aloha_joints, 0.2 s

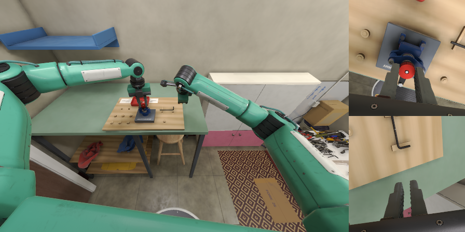R joints 75 12 -67 92 -132 96 151, 673 31 145, 48 7 -87, 87 10 49, 11. L joints 105 42 -108 91 101 -82 63, 644 249 117, 0 0 -100, 28 -96 0, 24. Torso joints 582. Camera 138 11 537, 71 8 -70, 11 -99 0
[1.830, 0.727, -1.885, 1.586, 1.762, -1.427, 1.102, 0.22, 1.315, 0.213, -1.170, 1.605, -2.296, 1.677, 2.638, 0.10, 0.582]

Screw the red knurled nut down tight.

[1.800, 0.732, -1.842, 1.583, 1.741, -1.451, 0.564, 0.17, 1.314, 0.213, -1.170, 1.605, -2.296, 1.676, 2.638, 0.10, 0.583]
